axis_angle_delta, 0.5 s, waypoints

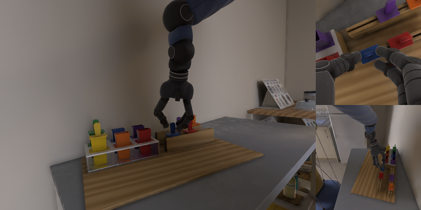R 784 22 114, 40 -8 -91, -43 -89 -11, 26, tips 0 -25 177, 15 23 178, -15 23 178. Camera 246 342 256, 89 -44 -11, -44 -90 -5

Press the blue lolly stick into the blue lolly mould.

position: 0.0 0.0 -0.7; rotation: 0.59 -0.76 0.28 0.1; gripper: 2.5; thumb: 0.0 0.2 0.0; index: 0.0 -0.3 0.0; middle: 0.0 -0.1 0.0
